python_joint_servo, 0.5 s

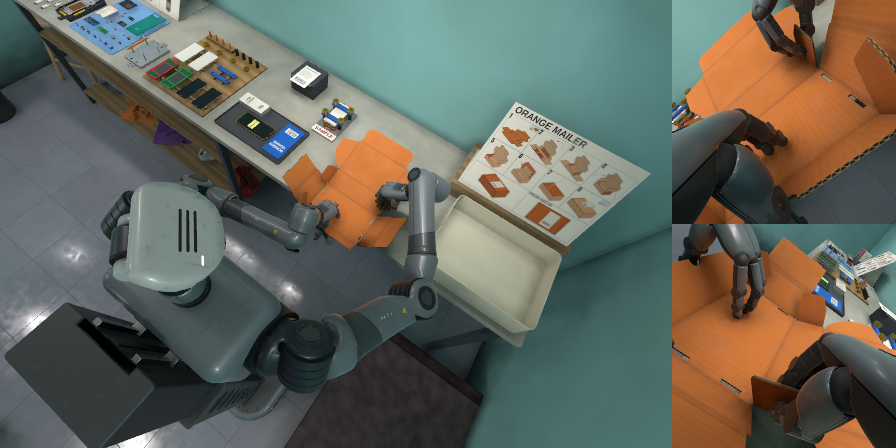R joints 57 39 -47 66 99 -77 -62, 636 -133 846, -6 0 -100, 0 100 0, 0, tips 17 41 122, 24 55 124, 6 57 124, -14 58 121. L joints 34 30 -67 119 6 -93 80, 465 -10 819, 0 0 -100, -100 -1 0, 96, tips 17 10 123, 29 -102 125, 6 -104 125, -18 -102 121. Torso joints 615. Base. Camera 55 -236 1775, 41 19 -89, 59 -80 10
right.servo_j([1.001, 0.683, -0.812, 1.157, 1.730, -1.350, -1.080])
right.gripper.move(0.000)
right.move_thumb(0.017, 0.041, 0.122)
right.move_index(0.024, 0.055, 0.124)
right.move_middle(0.006, 0.057, 0.124)
right.move_ring(-0.014, 0.058, 0.121)
left.servo_j([0.586, 0.527, -1.170, 2.070, 0.105, -1.619, 1.392])
left.gripper.move(0.096)
left.move_thumb(0.017, 0.010, 0.123)
left.move_index(0.029, -0.102, 0.125)
left.move_middle(0.006, -0.104, 0.125)
left.move_ring(-0.018, -0.102, 0.121)
torso.move(0.615)
base.move(0.000, 0.000, 0.000)

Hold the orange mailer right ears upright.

right.servo_j([1.004, 0.679, -0.814, 1.147, 1.728, -1.349, -1.083])
right.move_thumb(0.019, 0.054, 0.117)
right.move_index(0.023, 0.046, 0.120)
right.move_middle(0.006, 0.051, 0.121)
right.move_ring(-0.014, 0.055, 0.120)
left.servo_j([0.611, 0.501, -1.094, 2.027, 0.264, -1.642, 1.327])
left.gripper.move(0.041)
left.move_thumb(0.018, -0.032, 0.125)
left.move_index(0.027, -0.079, 0.128)
left.move_middle(0.006, -0.092, 0.125)
left.move_ring(-0.018, -0.097, 0.121)
